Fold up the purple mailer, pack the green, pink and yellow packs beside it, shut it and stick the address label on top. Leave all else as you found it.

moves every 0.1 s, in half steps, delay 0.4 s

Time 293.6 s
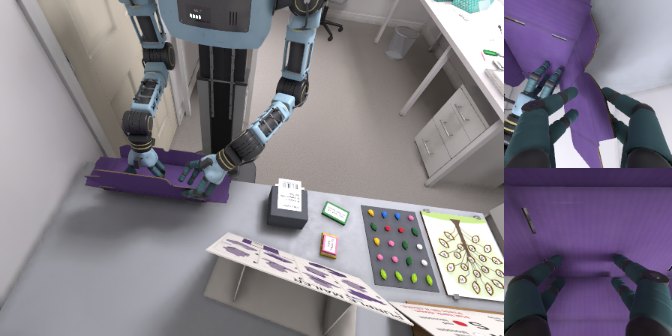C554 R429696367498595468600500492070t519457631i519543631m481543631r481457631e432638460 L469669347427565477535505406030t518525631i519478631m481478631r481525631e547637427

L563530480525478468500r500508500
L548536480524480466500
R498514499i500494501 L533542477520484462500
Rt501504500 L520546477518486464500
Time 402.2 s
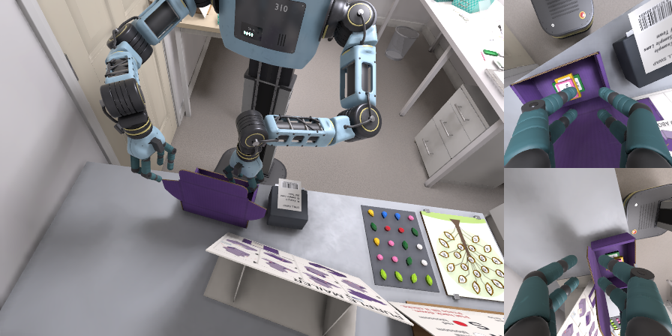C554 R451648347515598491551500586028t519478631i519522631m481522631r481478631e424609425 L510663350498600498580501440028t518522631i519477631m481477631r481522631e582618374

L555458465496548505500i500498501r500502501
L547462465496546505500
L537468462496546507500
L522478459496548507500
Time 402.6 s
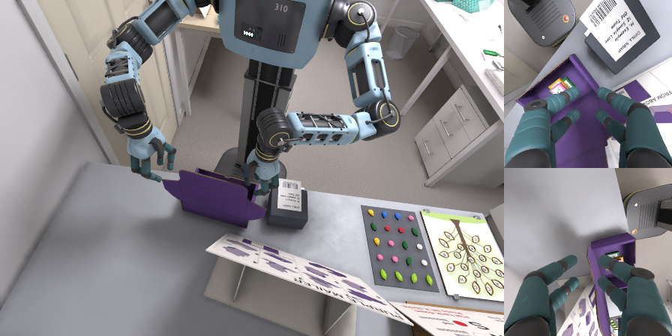C554 R451648347515598491551500586028t519478631i519522631m481522631r481478631e424609425 L519656344494600497559501419023t518520631i519480631m481480630r481519630e592613373

L505486458498546508500
L494492458498544508500
L489494461498540508500
L491496470498532508500
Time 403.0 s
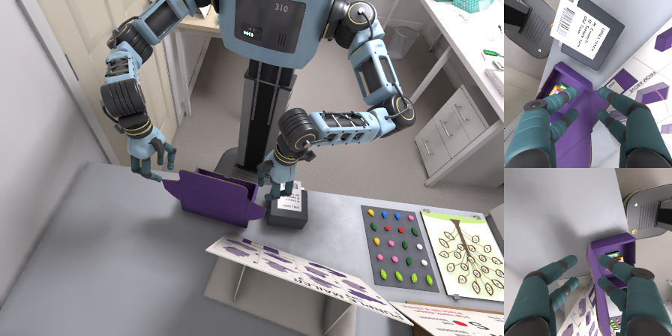C554 R451648347515598491551500586028t519478631i519522631m481522631r481478631e424609425 L527649338490599497534501406026t518521632i519479631m481479631r481521631e600609373

L494498479498524506500
L497498489497514503500
L499498496
hold
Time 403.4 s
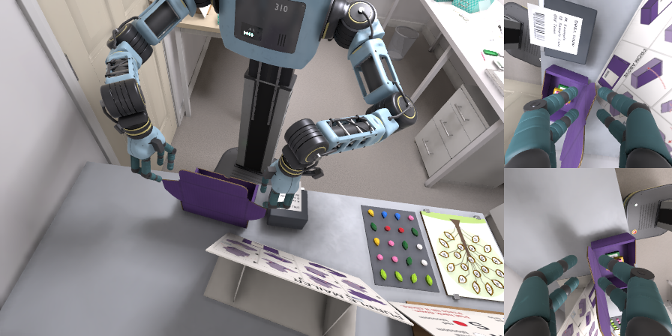C554 R451648347515598491551500586028t519478631i519522631m481522631r481478631e424609425 L526648330485599500509501400026t518521632i519479631m481479631r481521631e599607372

hold
L499500502500500500500
hold
hold
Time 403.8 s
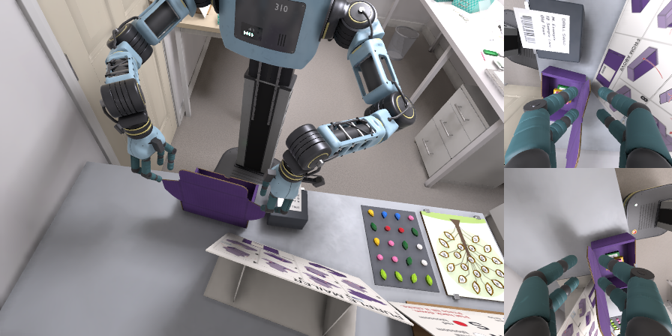C554 R451648347515598491551500586028t519478631i519522631m481522631r481478631e424609425 L525648328483599500500500400026t518521632i519479631m481479631r481521631e597606371

hold
R502502501499494496500t500502499i500497499m500497499r500504499 L499502502501506504500i500501500m500501500
R504506499497488491500t500505498i500492498m500492498r500509497 L497506501501512509500t500499500r500499500
R507514498494478486500t500501500i500498500m500498500r500503499 L494512500503520516500
R508518496492472481500t500504500i500494499m500494499r500507499 L492516499503526522500t500498499i500502499m500502499r500498499
R508522496490468478500t500499501i500500501m500500501r500500501 L490520499505530525500i500502500m500502500r500499500
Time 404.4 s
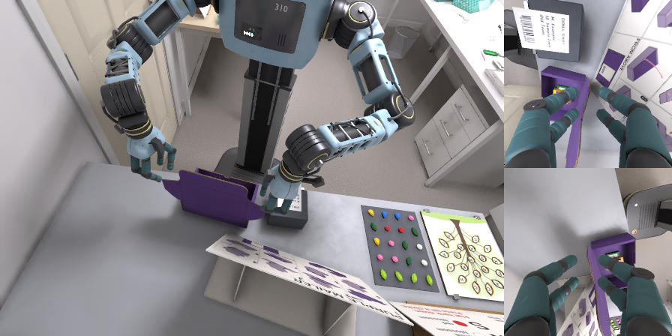C554 R451648347515598491551500586028t519478631i519522631m481522631r481478631e424609425 L525648328483599500500500400026t518521632i519479631m481479631r481521631e597606371

R510522495491470476500t500505499i500493498m500493498r500507498 L490522499505530525500i500501500m500501500
R513526498493476481500t500501500i500500501m500500501r500500501 L487526502502522520500t500496499i500506498m500506498r500494498
R513530498495484488500t500506499i500493498m500493498r500507498 L486530504502514513500t500496500i500504500m500504500r500496500
R513532498t500500501i500500501m500500501r500499501 L486532506t500495499i500509497m500509497r500491497
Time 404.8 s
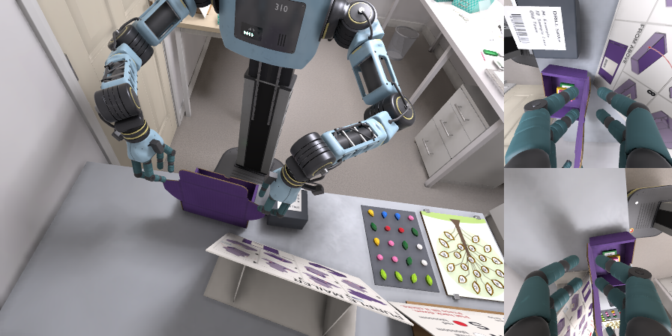C554 R453650346525596491539499592020t519481630i519517630m481517630r481485630e424610426 L524650327474596505488502401024t518520631i519480631m481480631r481520631e598608372

R513532500t500505498i500492497m500492497r500508497 L487532506t500498501i500502501m500502501r500498501
R513528500t500499501i500501501m500501501r500499501 L489526507t500497499i500506498m500506498r500494498
R510520501t500505499i500494498m500494498r500506498 L492520506t500500501i500498502m500498502r500501502
R506512502t500498501i500502501m500502501r500497501 Lt500496499i500505499m500505499r500495499
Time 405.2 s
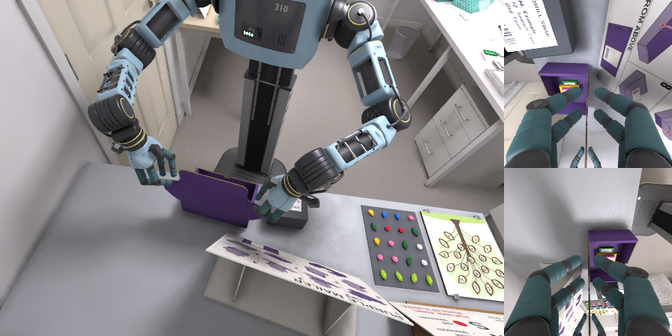C554 R455655345536593492526499597012t519485630i519513629m481513629r481488629e425612426 L521655327465593511475502403016t518516630i519484630m481484630r481516630e598610373

Rt500504499i500494499m500494499r500505499 Lt500502501i500497501m500497501r500503501
Rt500498502i500505503m500505503r500493503 Lt500501501
Rt500502501i500500502m500500502r500500502 Lt500497501i500503501m500503501r500498501
Rt500502501i500499502m500505502r500495502 Li500503501m500503501r500497501
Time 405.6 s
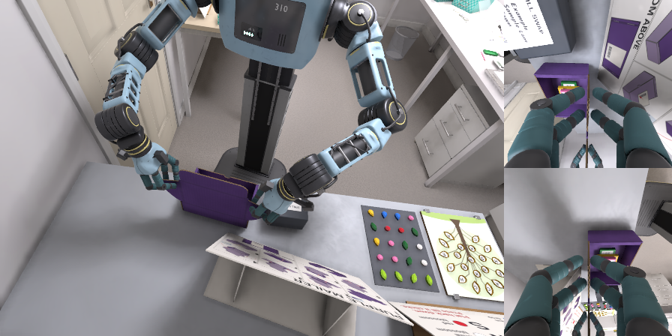C554 R457660345536593492525499597007t519487630i519510629m481510629r481491629e427614426 L520660328464593511475502403010t518514630i519488630m481488630r481512630e596612374

Rt500505500 Lt500495500
Rt500505500i500496500 Lt500494500i500505500m500505500r500495500
Rt500505500i500495500 Lt500495500i500505500m500505500r500495500
Rt500505500i500499500 Lt500495500i500505500m500506500r500495500
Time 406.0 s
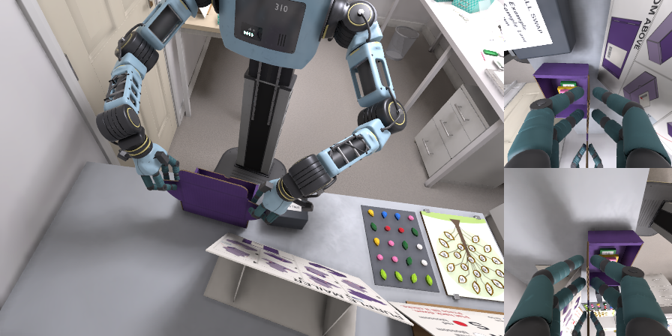C554 R457660345536593491525499597008t519487631i519511631m481511631r481489631e427615426 L519660328464593511475502403008t518513631i519488631m481488631r481512631e596613374

Rt500507496i500488494m500487495r500512495 Lt500495497i500507496m500507496r500494497
Rt500515491i500476485m500475487r500525487 Lt500487492i500520488m500520488r500481489
Rt500520487i500467477m500467480r500532480 Lt500480487i500531479m500530479r500471480
Rm500474484r500526484 Lt500478487i500532478m500532478r500469479
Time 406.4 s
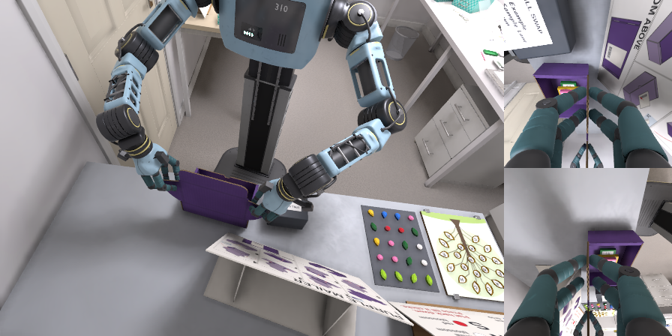C554 R457660345536593491525499597000t519492631i519508632m481514631r481487631e427615426 L520660328464593511475502403000t518508632i519491632m481491632r481508631e596613374

Rm500475484 Lt500479487r500470479
hold
hold
R499498502 Lt500480488
hold
